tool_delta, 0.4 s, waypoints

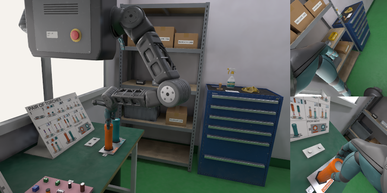R -189 409 1012, -1 100 0, -16 0 99, 39, tips 15 18 124, 25 72 125, 7 74 126, -10 42 56. L -217 -25 1529, -1 100 0, -77 0 -64, 96, tips 15 12 123, 21 -106 124, 4 -106 125, -13 -107 122. Base. Camera 563, 1 22 97, 100 -4 0

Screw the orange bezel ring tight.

R498502502499499602485t504534489i497483496m499482494r500499501 L500500500500500499500 B500500499
